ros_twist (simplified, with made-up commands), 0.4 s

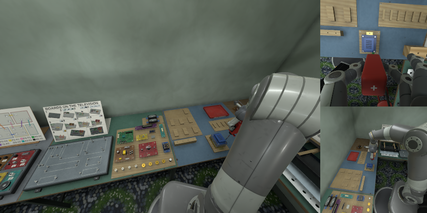R 530 -234 248, 2 -1 -100, 37 -93 2, 35, tips 0 -31 175, 30 95 176, 0 27 178, -30 95 176. Base. Camera 21 172 824, 72 14 -68, 20 -98 0

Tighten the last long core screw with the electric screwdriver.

twist: {linear: {x: -0.014, y: -0.024, z: -0.007}, angular: {x: -0.01, y: 0.00, z: -0.04}}
gripper: {position: 0.020}
thumb: {thumb_x: 0.000, thumb_y: 0.000, thumb_z: 0.000}
index: {index_x: 0.000, index_y: 0.000, index_z: 0.000}
middle: {middle_x: 0.000, middle_y: 0.000, middle_z: 0.000}
ring: {ring_x: 0.000, ring_y: 0.000, ring_z: 0.000}
cmd_vel: {linear: {x: 0.000, y: 0.000}, angular: {z: 0.000}}
